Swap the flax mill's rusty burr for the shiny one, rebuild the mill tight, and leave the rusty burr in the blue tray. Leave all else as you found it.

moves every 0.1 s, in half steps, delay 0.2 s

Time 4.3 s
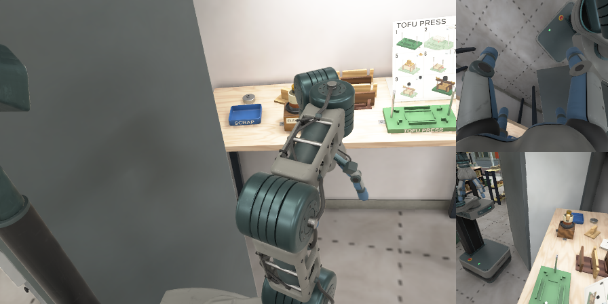C538 R527655404500600500405500530161t500407658i593500658m500593658r407500658e502599341

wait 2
Re504500490
hold
Re505500483
hold
R502488500t500512500i488500500m500488500r512500500e511498486
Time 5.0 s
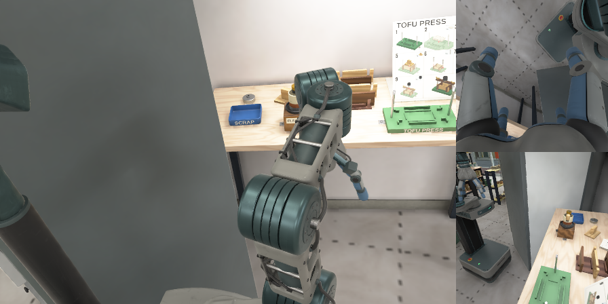C538 R527656404500600500405500530161t500407658i593500658m500593658r407500658e503599340

R500470500e514496488
R496456497t500511499i489500499m500489499r511500499e511498496
R498448498t500510499i490500499m500490499r510500499
R500450500t500511500i489500500m500489500r511500500
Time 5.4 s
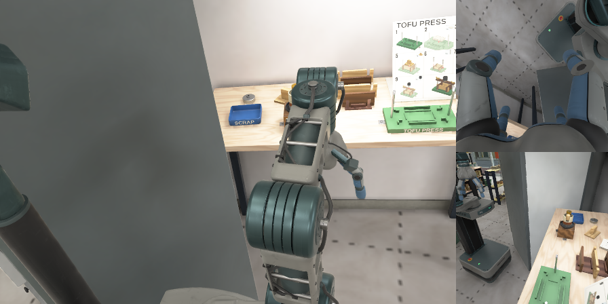C538 R527653405500600500405500530149t500416658i584500658m500584658r416500658e505599337

R500468502t500512500i488500500m500488500r512500500
Rt500513500i488500500m500488500r512500500
Rt500512500i488500500m500488500r512500500
Rt500512500i488500500m500488500r512500500
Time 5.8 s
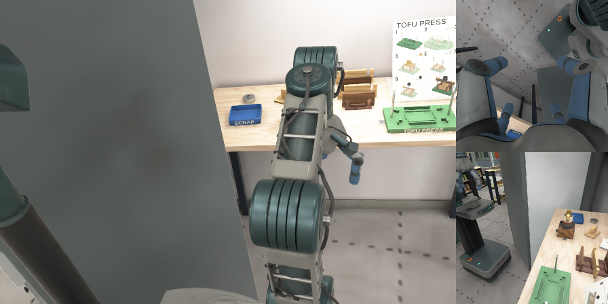C538 R526643404500600500405500530123t500430657i572500658m500572658r428500658e505599338

R500500500t500512500i488500500m500488500r512500500
Rt500512500i488500500m500488500r512500500 B505500495
Rt500512500i488500500m500488500r512500500 B514500484
Rt500512500i488500500m500488500r512500500 B525499470
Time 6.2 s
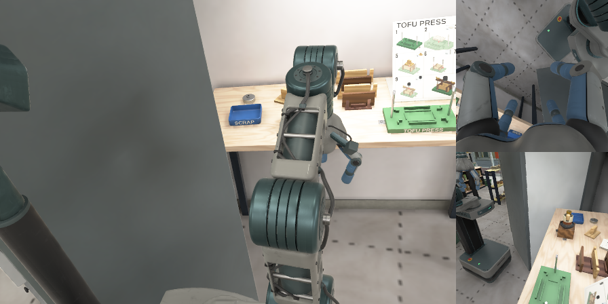C538 R526644404500600500405500530094t500445657i558500658m500558658r442500658e505599338

R504502503t500512500i488500500m500488500r512500500 B536499457
Rt500512500i487500500m500487500r513500500 B546498448
Rt500505500i487500500m500487500r513500500 B553497440
R502500500t500505500i494500500m500494500r506500500 B559496433
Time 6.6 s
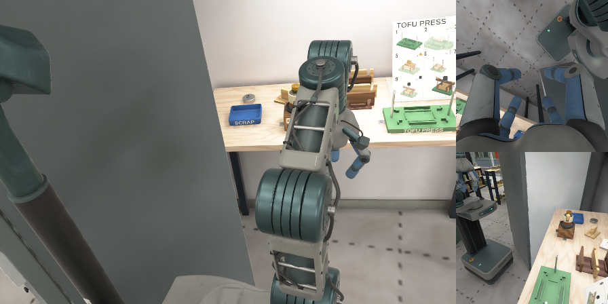C538 R536643408500600500407500538064t500461657i544500658m500544658r456500658e509599345

Ri495500500m500495500r505500500 B562496430
Rt500507498i491500497m500491497r509500497 B564496429
Rt500501500i497500500m500497500r503500500 B563496430
B560496433
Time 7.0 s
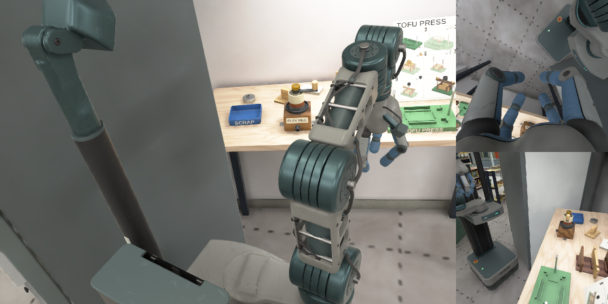C538 R560643415500600500417500556046t500469658i533500658m500533658r467500658e520599358

B555496438
B548497447
Ri501500500m500501500r499500500 B539498458
B529499469
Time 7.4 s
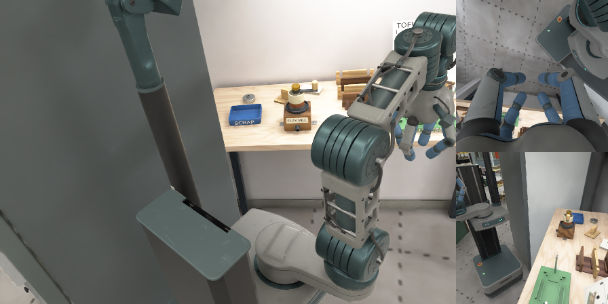C538 R585644417500600500431500572041t500470657i530500657m500530658r470500658e535599370

B519499480
R498500500
R498500502 B506499505
B513499517
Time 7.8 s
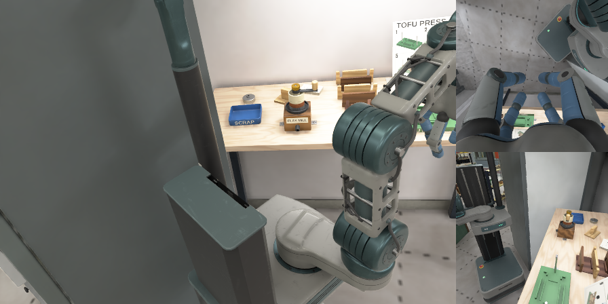C538 R599644416500600500439500579042t500470657i530500658m500530658r470500658e543599374

B524500531
R503502505 B534501546
B543502556
R501500504 B549502564
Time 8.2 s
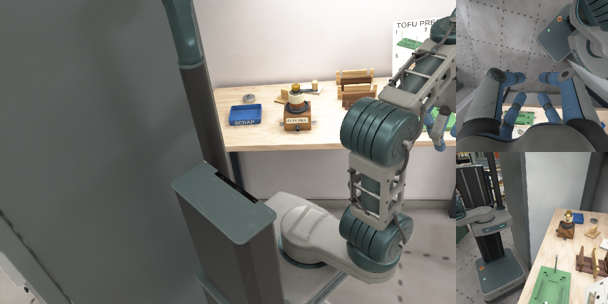C538 R602644424500600500436500576042t500470657i531500658m500531658r470500658e549599380

B554503571
B558504577
B560505579
B561505577
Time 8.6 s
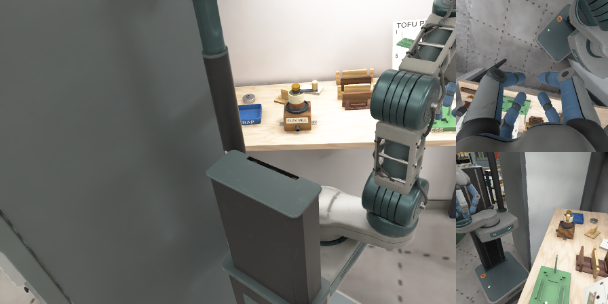C538 R611644456500600500423500563042t500470657i531500658m500531658r470500658e567599403

B559505574
B556504569
B551504562
B544503553
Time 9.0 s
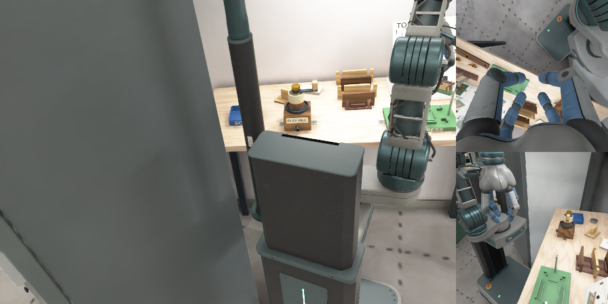C538 R613644498500600500410500543042t500470657i531500658m500531658r469500658e583599436

B536503543
R499498496 B527502531
B517502519
B507501506
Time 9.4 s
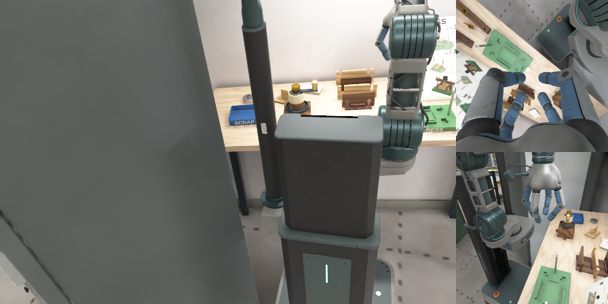C538 R609644529500600500404500527042t500470657i531500658m500531658r469500658e590599462

R501498496
hold
hold
hold
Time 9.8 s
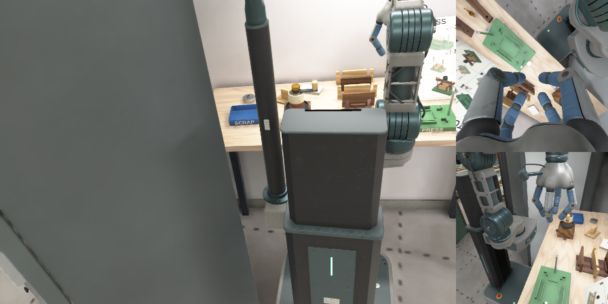C538 R607643535500600500403500524042t500470657i531500658m500531658r469500658e591599468

R478500508500516500500 B500500500
R455500516500534500500
R428500528500552500500
R409500535500566500500
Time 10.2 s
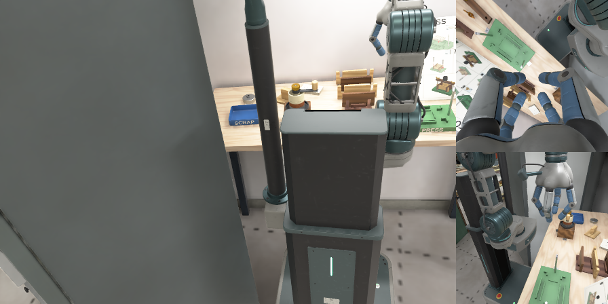C538 R606643535500600500404500528042t500470657i531500658m500531658r469500658e591599468

R400500538500574500500
R398500539500578502500
R398500539500578502500
R396500541500578502500
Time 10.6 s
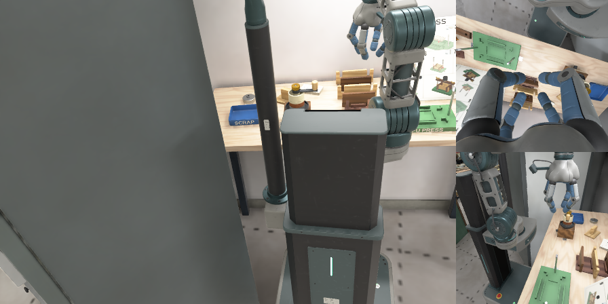C538 R588643542501600500426501567042t500470657i531500658m500531658r469500658e592599473

R396500541502578502500
R396500539502576502500
R396500539500576502500
R396502539500578502500
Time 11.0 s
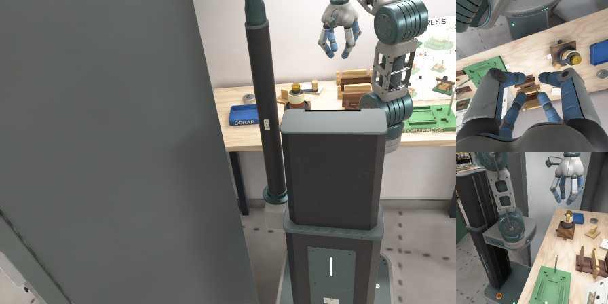C538 R566643550501600500475500597042t500470657i531500658m500531658r469500658e590599485

R398502539502576502500
R404500536502572502500
R420500531500560502500
R441500524500544500500
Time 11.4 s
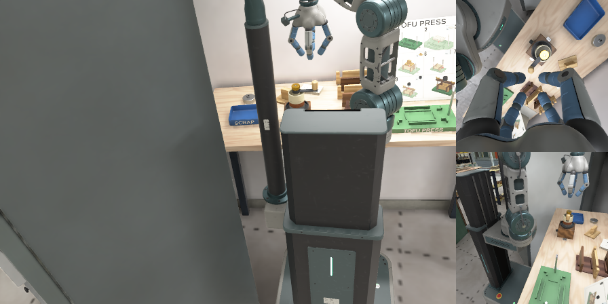C538 R544644558500600500531500595042t500470657i531500658m500531658r469500658e583598500

R470500511502524500500
R491500503
hold
hold
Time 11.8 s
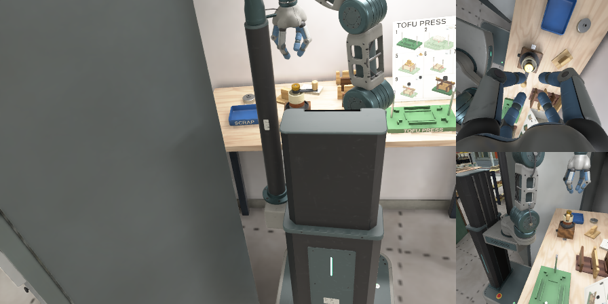C538 R531644563501600500560500580042t500470657i531500658m500531658r469500658e575599509

R501520496500500500500
R504542490
R508564487
R506578487
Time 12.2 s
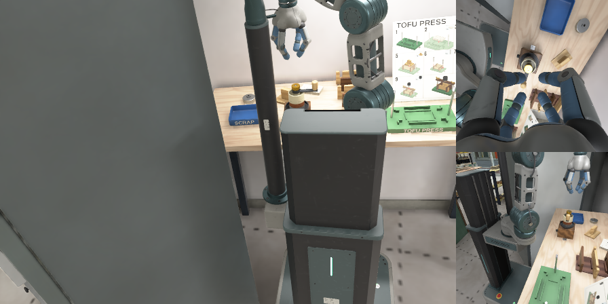C538 R531645562500600500561500580042t500470657i531500658m500531658r469500658e576599509

R504584490
R503580496
R502564498e499508494
R502550500
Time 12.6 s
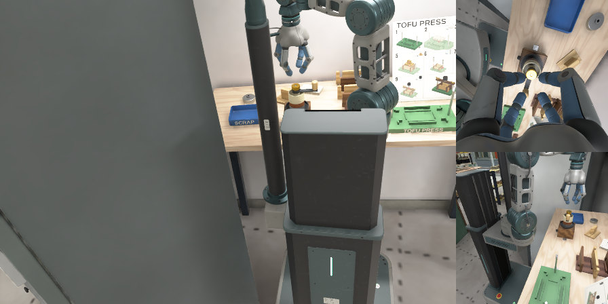C538 R532661560500600500561500579042t500470657i531500658m500531658r469500658e579599505

R500538498
R498532502
R500520500
hold
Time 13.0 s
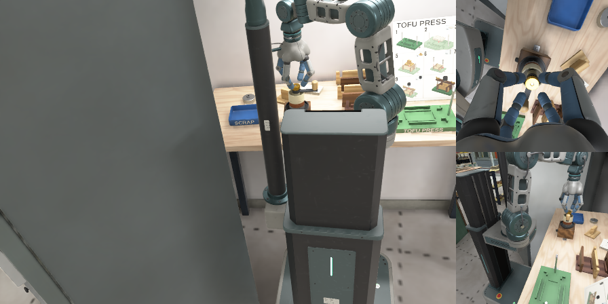C538 R533673560500600500561499579042t500470657i531500658m500531658r469500658e578600505

hold
hold
Rt500505500i495500500m500495500r505500500
R500500498
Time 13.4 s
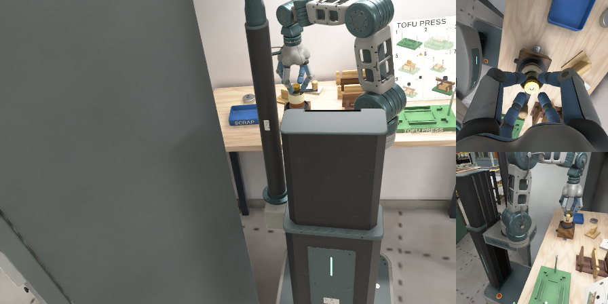C538 R533675560500600500561500579042t500470657i531500658m500531658r469500658e578600505

Rt500505500i495500500m500495500r505500500
Rt500505500i495500500m500495500r505500500
Rt500505500i495500500m500495500r505500500
Rt500505500i495500500m500495500r505500500
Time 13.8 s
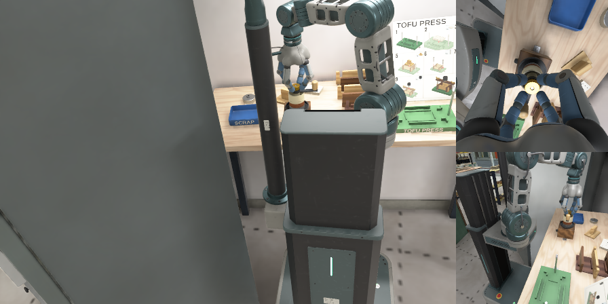C538 R533675560500600500561500580032t500475658i526500658m500526658r474500658e578600504

Rt500500499i499500500m500499500r503500500
R500502500500496500500t500512494i482500491m500482491r518500491
R500502500500472500500t500523486i466500478m500465478r534500478
R498500500500442500500t500531480i455500466m500455466r544500466
R498498500500416500500i457500467m500457467r542500467
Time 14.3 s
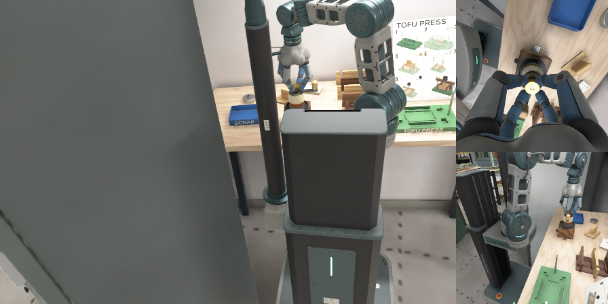C538 R533675560500600500560500580026t500478657i523500658m500523658r478500658e578600504

R500498500500400500500t500528482
R500498500500392500500
R498498500500390500500
R498498500498390500500
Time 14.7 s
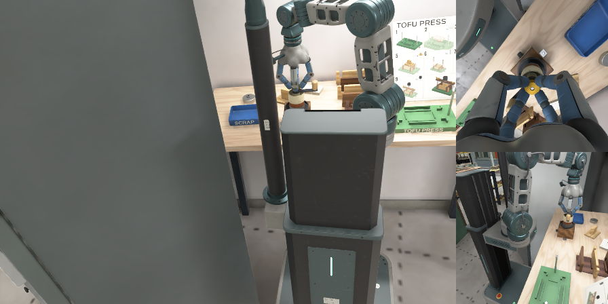C538 R533675560500600500508500600022t500480656i521500657m500521657r480500657e578600505

R498498500498392500500
R498498500500392500500
R498498500500390500500
R498498500500390500500
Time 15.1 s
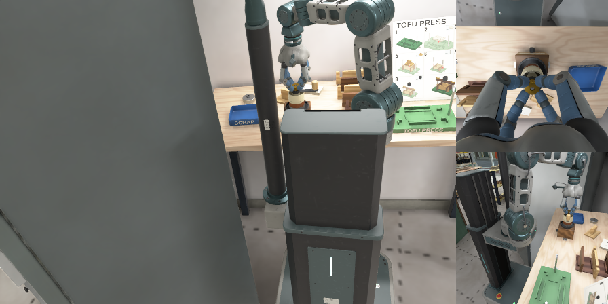C538 R533675560500600500434500575022t500480656i521500657m500521657r480500657e578599505

R498498500500392500500
R498498500500392500500
R498498498500390498500
R498498498500390500500
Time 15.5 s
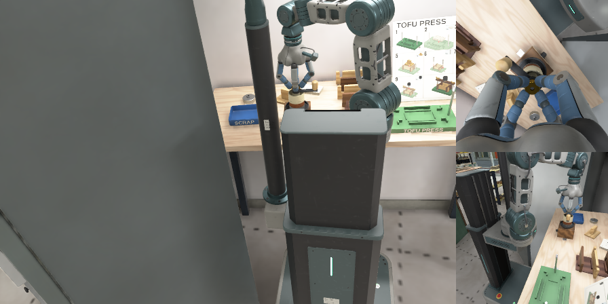C538 R533675560500600500400500505022t500480656i521500657m500521657r480500657e579599505

R498498498500392500500
R498498498502392500500
R498498498502390500500
R498498498500390500500
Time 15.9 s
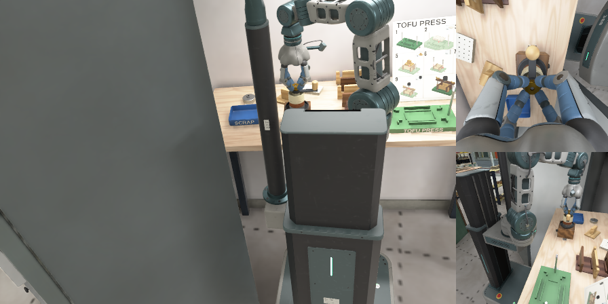C538 R533675560500600499427499431022t500480656i521500657m500521657r480500657e578599505

R498498498500394498500
R500498498500406500500
R500498498500426500500
R500498498500458500500
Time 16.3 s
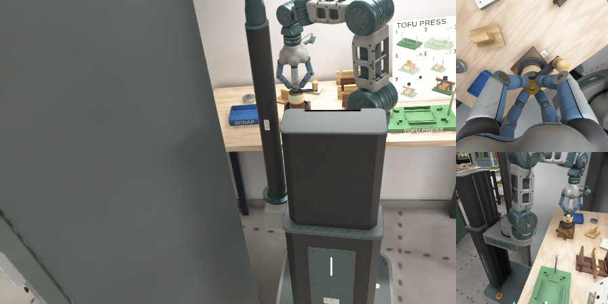C538 R532675560500600500498500400022t500480656i521500657m500521657r480500657e578599505

R500498498502484500500
hold
hold
Rt500522488i466500477m500466477r534500477
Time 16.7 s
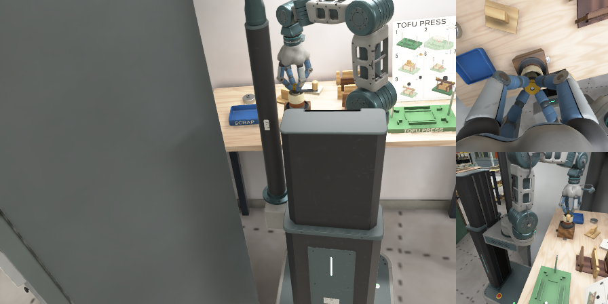C538 R532675560500600500534500406022t500480656i521500657m500521657r480500657e578599505

Rt500508497i487500494m500487494r512500494
Rt500499500i501500500m500501500r499500500
R500500500500506500500t500497500i503500500m500503500r497500500
R500500500500528500500t500497500i503500500m500504500r497500500
R500500500500556500500t500498499
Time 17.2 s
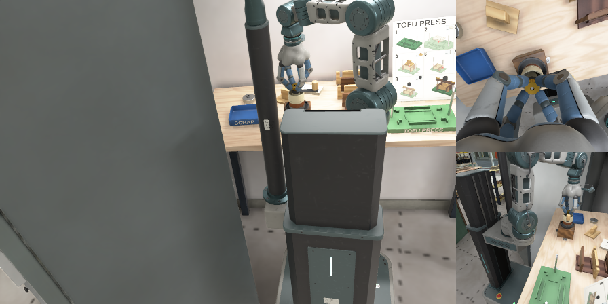C538 R532675560500600500533500406025t500478657i522500657m500522657r478500657e579599505

R500500500500582500500
R500500500500598500500t500499500i501500500r498500500
R500500500500606500500t500498501i502500500m500501500r498500500
R500500500500608500500t500498501m500501500r498500500
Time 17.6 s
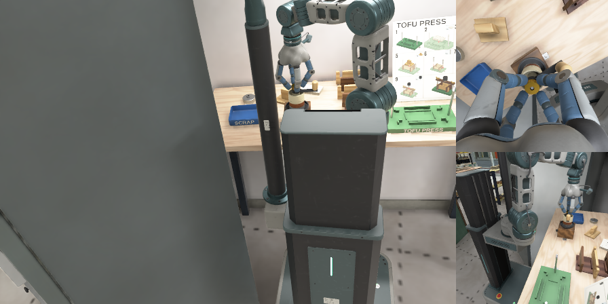C538 R532675560500600500497500400032t500475656i525500657m500526657r476500657e579599505

R500500500500606500500t500498501m500501500r498500500
R500500500500606500500i501500500m500501500
R502500500500606502500
R502500500500606502500
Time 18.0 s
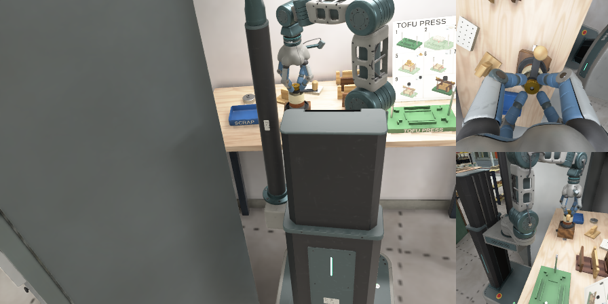C538 R532675560500600500427501431035t500473657i527500657m500527657r473500657e578599505

R500500500498606500500
R498500500498606500500
R500500500500608500500
R502500500500608500500
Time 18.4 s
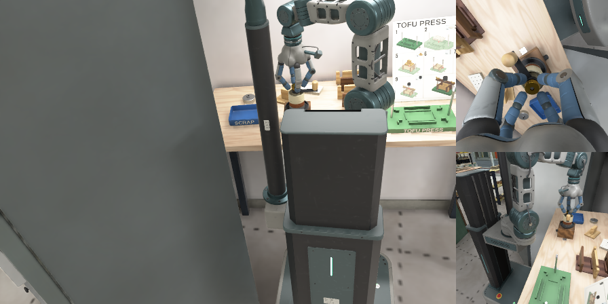C538 R533675560500600500400500503036t500473657i527500657m500527657r473500657e578599505

R500500500500606500500
R498500500500606500500
R500498500500606500500
R502498500500606500500
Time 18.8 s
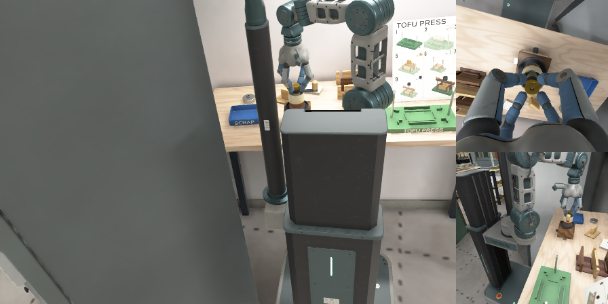C538 R533675560500600500432500573036t500473657i527500657m500527657r473500657e578599505

R500500500500606500500e502504498
R500500500500606502500
R500500500500608502500
R500500500500608500500
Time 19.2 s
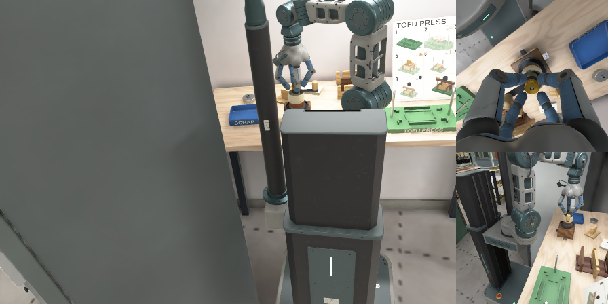C538 R532675560500600500503500600036t500473657i527500657m500527657r473500657e578599505

R500500500500606500500
R502500500500606500500
R500500500500606500500e500500500
R498500500500606500500
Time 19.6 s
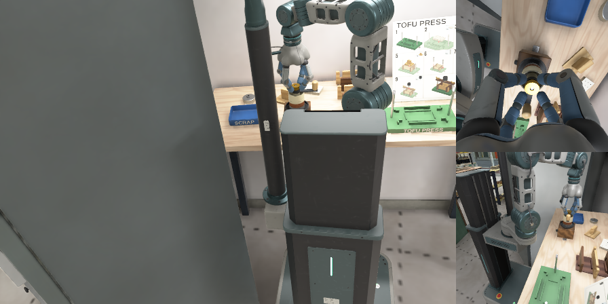C538 R532675560500600500573500568036t500473657i527500657m500527657r473500657e578599505

R500500500500606500500e500500500
R502500500500604500500e500500500
R500500500500592500500e500500500
R500500500500574500500e500500500
